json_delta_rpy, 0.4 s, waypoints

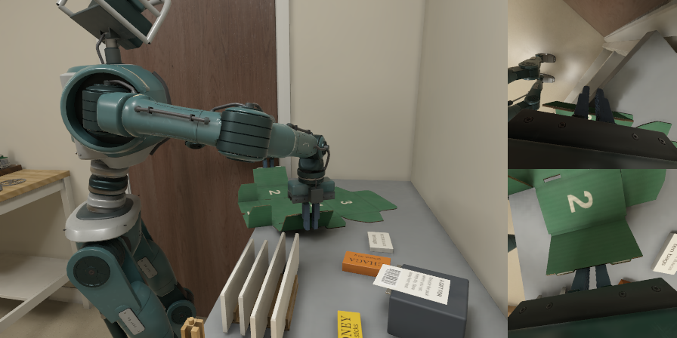R 497 -187 58, 0 2 -100, 100 0 0, 12. L 498 314 57, 0 -3 -100, 100 0 0, 12. Base. Camera 219 -963 434, 16 95 -26, 98 -18 -4

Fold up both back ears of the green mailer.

{"right": {"position": {"x": 65.2, "y": -31.6, "z": 0.0}, "rotation": {"roll": -1.9, "pitch": 0.4, "yaw": 0.0}}, "left": {"position": {"x": 71.9, "y": 29.5, "z": 0.5}, "rotation": {"roll": 1.4, "pitch": -0.1, "yaw": 0.1}}}
